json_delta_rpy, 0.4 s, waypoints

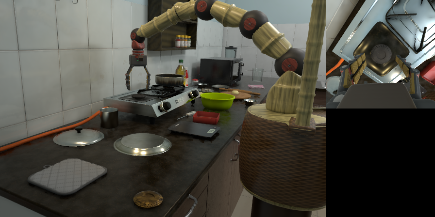R 806 -93 169, -1 0 -100, -72 -70 0, 96. Base. Camera 7 1172 425, 44 -87 -25, -89 -46 2

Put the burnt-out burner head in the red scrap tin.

{"arm": {"position": {"x": 0.1, "y": -2.0, "z": 0.2}, "rotation": {"roll": 0.1, "pitch": 0.0, "yaw": 0.0}}, "base": {"forward": 0.1, "left": 0.0, "turn_left": 0.0}}
